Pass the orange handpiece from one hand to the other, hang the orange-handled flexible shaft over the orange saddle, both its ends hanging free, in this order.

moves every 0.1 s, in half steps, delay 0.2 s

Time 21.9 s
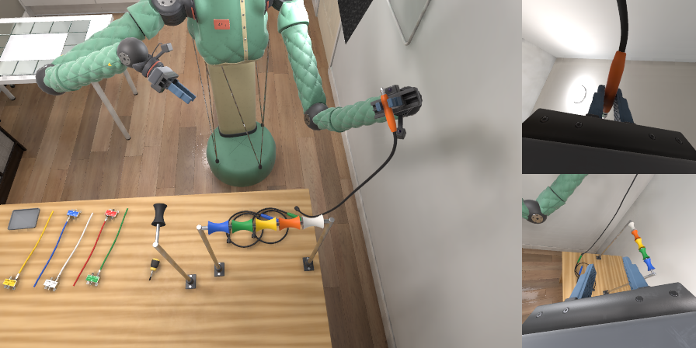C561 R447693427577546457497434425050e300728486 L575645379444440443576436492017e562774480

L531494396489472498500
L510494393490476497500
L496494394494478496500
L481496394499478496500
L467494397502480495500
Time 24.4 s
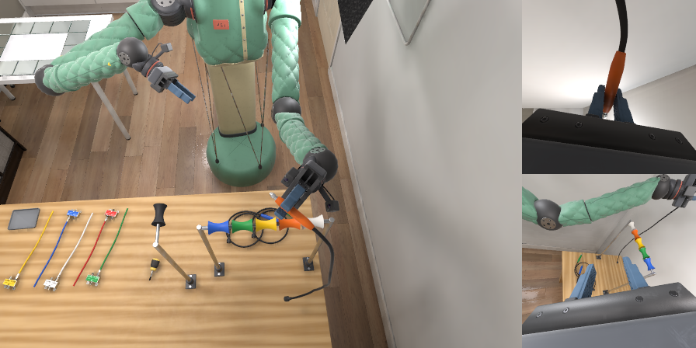C561 R446693427578546457497434425050e300727486 L511646313452454425541413527017e525742460

hold
hold
hold
hold
L502496506
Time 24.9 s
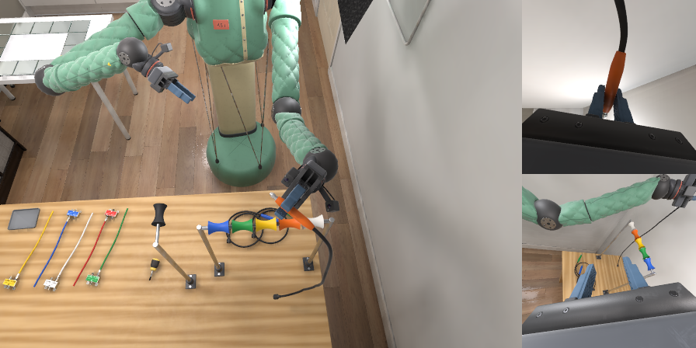C561 R446693427578546457497434425050e300727486 L511646313452454425542413527017e525742460

hold
hold
hold
hold
L496494512
L488494518
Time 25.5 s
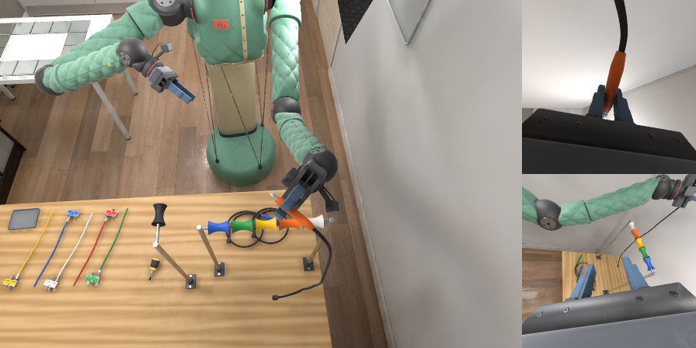C561 R446693427578546457497434425050e300728486 L511646313452454425542413527017e525742460

L474494527
L462494536
L452496548e487528509
L446494559e503536514
L446496570e506542515
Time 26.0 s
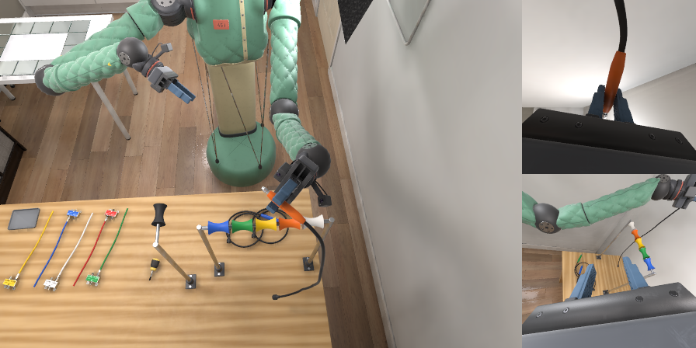C561 R446693427578546457497434425050e300727486 L506646318453454425541413527017e523746461

L447494578e514546518
L452494587e503548520
L464492589e485544521
L476494593e496544523
R501496504 L484494596e518544523
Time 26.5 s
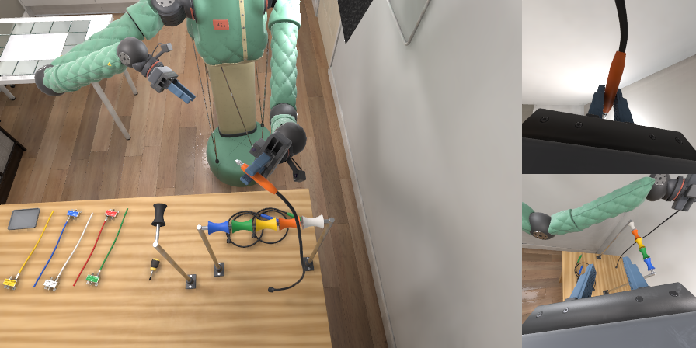C561 R446693427578546457497434425050e300728486 L493646335453454424541413527017e523760466

L494496596e513544523
L499500599e497546525
L501506598e490548530
L505512601e491552533
L510520599499500498500e495556538
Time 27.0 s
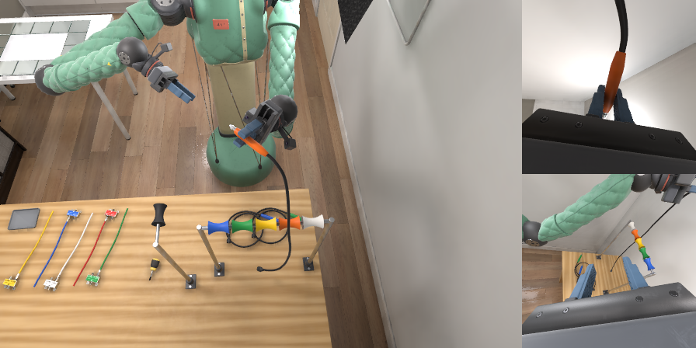C561 R446693427578546457497434425050e300728486 L489646359453454425542413527017e521773473

L517530599e503560542
L521544595500500496500e517564549
L523556583499500492500e533564552
L526568567501498485500e551562553
L527580554501498480500e566558554
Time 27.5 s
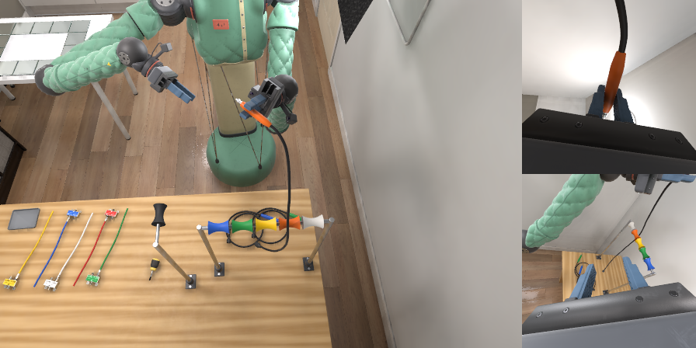C561 R446693427578546457497434425050e300728486 L492653383453455424540412526017e520788484

L526592539503496473500e582554556
L525602527505496468500e593548558
L525608516505494464500e599538556
L526612511505494462500
L527614509505494462500
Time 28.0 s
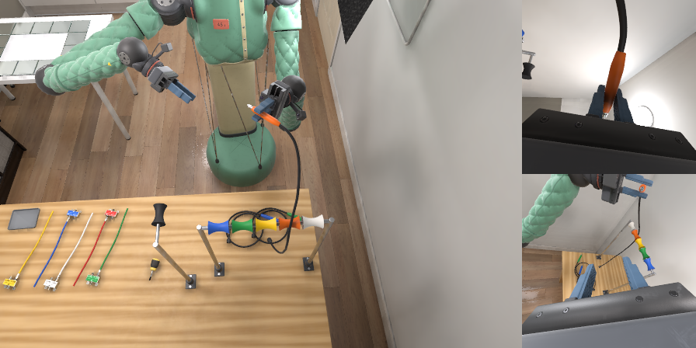C561 R447693427578546457497434425050e300728486 L498675396448466422522406526017e536803499

L526612507505494462500
L527614504504494460500
L524608501500494461500
L522604496497496465500
L521602492495496464500
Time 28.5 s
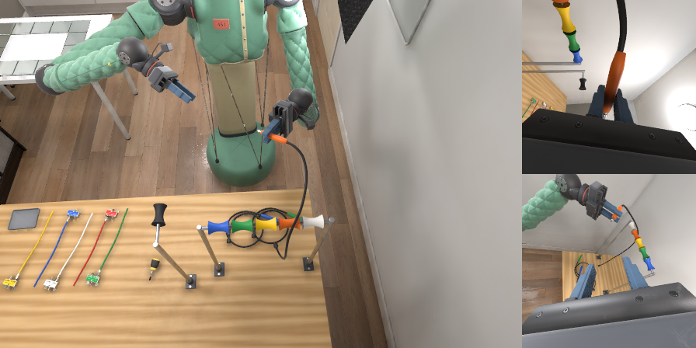C561 R446693427578546457497434425050e300728486 L504706397444488418488403523017e561811516

L518598486489496466500
L514592482485498467500
L512594476483498466500
L513588473481500467500
L513588472479500467500
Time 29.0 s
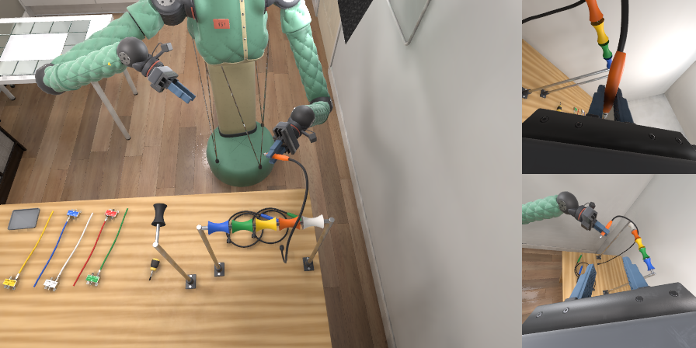C561 R446693427578546457497434425050e300728486 L508732394445499416458414529017e578813529

L513586472479500467500
L510588470479500467500
L509584469480500469500
L511586462480500469500
L512586454482498470500
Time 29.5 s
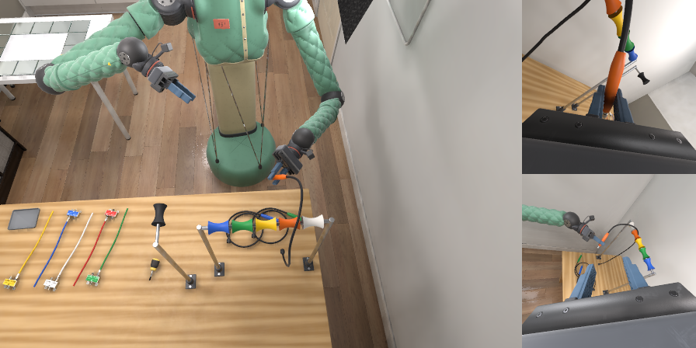C561 R447693427578546457497434425050e300728486 L511756385445500416435437543017e592808535

L512584448483498472500
L510584443483500472500
L513580435484500474500
L514580430484500476500
L513580428486500475500
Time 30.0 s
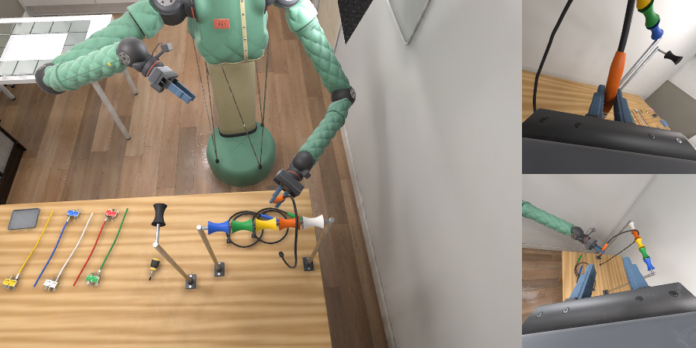C561 R446693427578546457497434425050e300728486 L513779372445500416422464551017e602797529

L515578428487500477500
L513572433488500479500
L509564441488498481500
L507552452492498484500
L505540464493500488500
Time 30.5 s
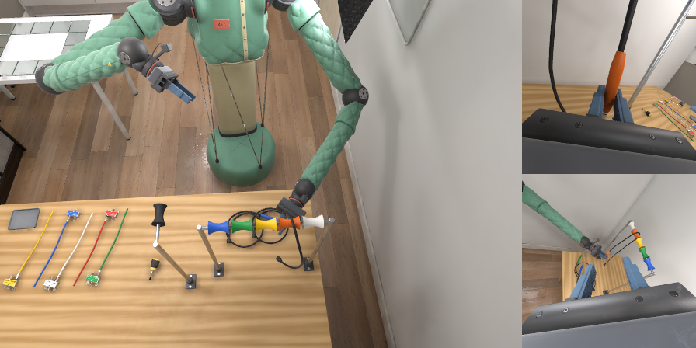C561 R447693427577546457497434425050e299728486 L516800353445499416417487555017e607776509

L506526476495500491500
L502516489498500494500
L500506496
hold
hold
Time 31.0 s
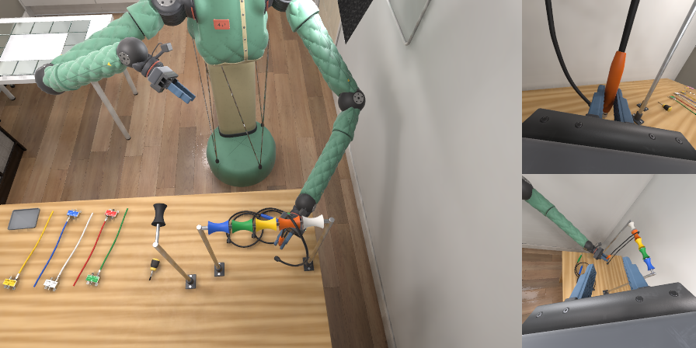C561 R446693427578546457497434425050e299727487 L518810344445500416416500555017e600772500

hold
hold
L500498504
hold
L499500503
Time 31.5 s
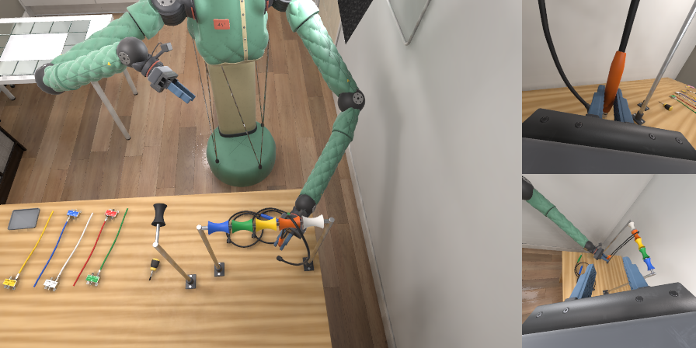C561 R446693427578546457497434425050e299727487 L518810343445500416416500555017e600771499

hold
hold
L501496504
hold
hold
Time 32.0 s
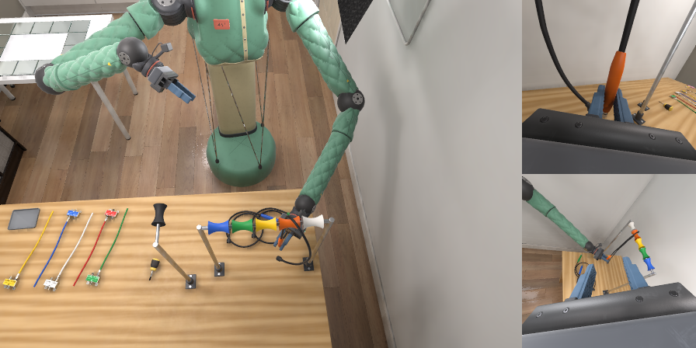C561 R446693427578546457497434425050e299728486 L517811343445500416416500555017e600772499

hold
hold
hold
hold
L501498504500500500540
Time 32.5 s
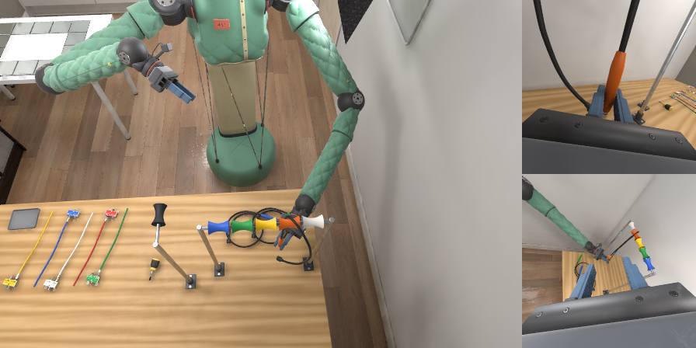C561 R446693427578546457497434425050e299728486 L518810343445500416416500555017e600772499

L501498504500500500540
L501496504500500500540
L500496504500500500533
hold
hold
hold
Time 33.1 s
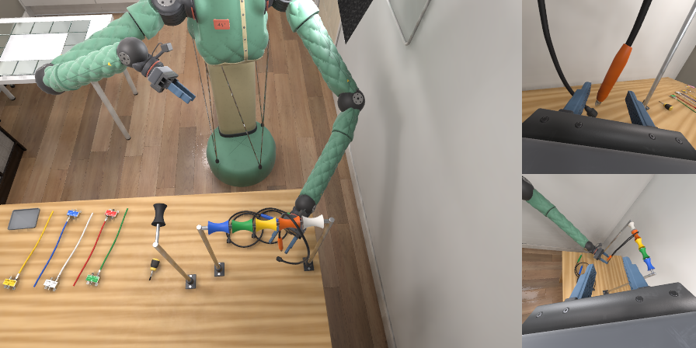C561 R446693427578546457497434425050e299727486 L518810343445500416416500555074e600771499

L503496507
L508496516
L518498530
L528502545
L538504560
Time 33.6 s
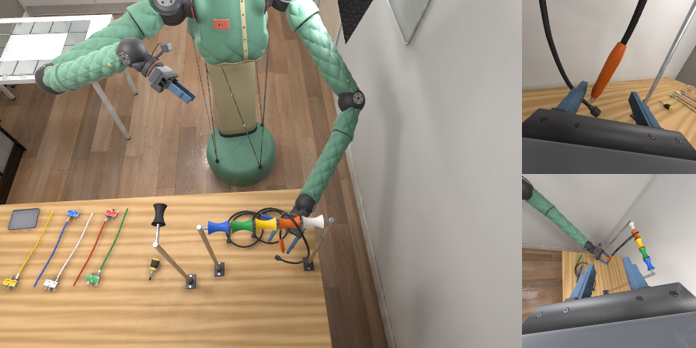C561 R446693427578546457497434425050e299727486 L518810344445500416416500555075e601772500

L548504576
L551504583
L551504583
L547504576
L540502566
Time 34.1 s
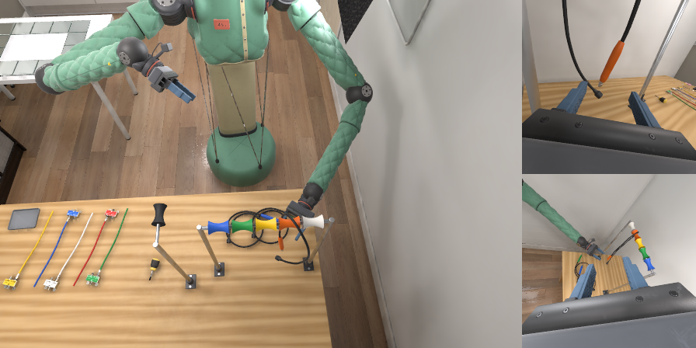C561 R447693427578546457497434425050e299727487 L528812360446501416416500554075e613775515

L528500549
L519500533
L511498517
L503498507
hold
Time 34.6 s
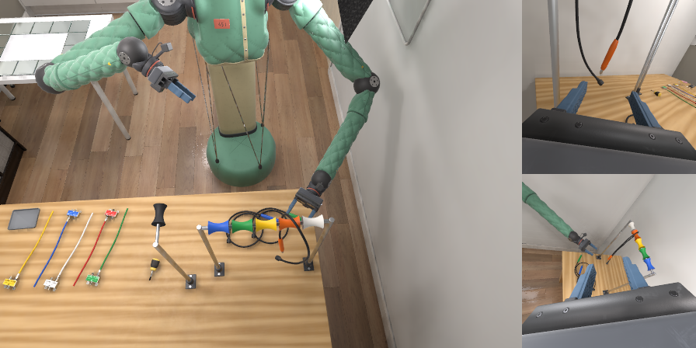C561 R447693427578546457497434425050e299728487 L538813374445501416416500555075e623775529

hold
hold
L501496504
hold
hold
hold
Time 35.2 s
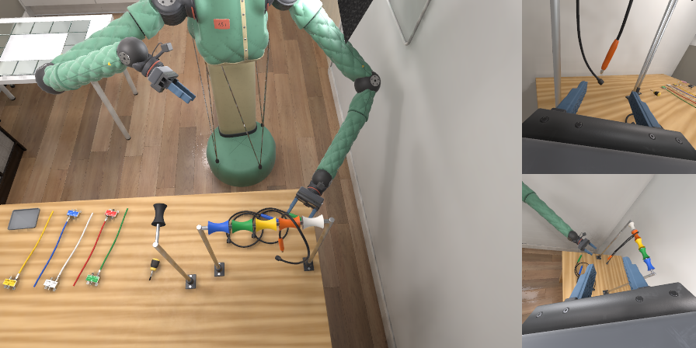C561 R447693427578546457497434425050e299728487 L538813375445500416416500555075e623775529

hold
hold
hold
hold
hold
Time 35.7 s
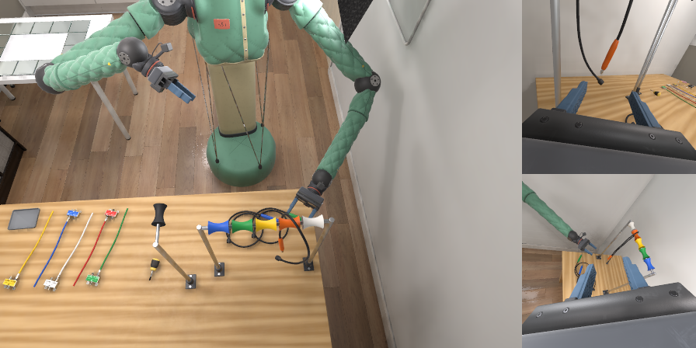C561 R446693427578546457497434425050e299728487 L538813375445500416416500555075e623775529

hold
hold
hold
hold
hold
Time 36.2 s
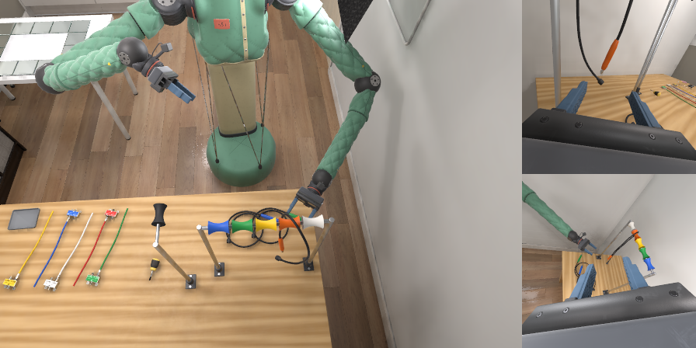C561 R446693427578546457497434425050e299728487 L538813375445500416416500555075e623775529

done
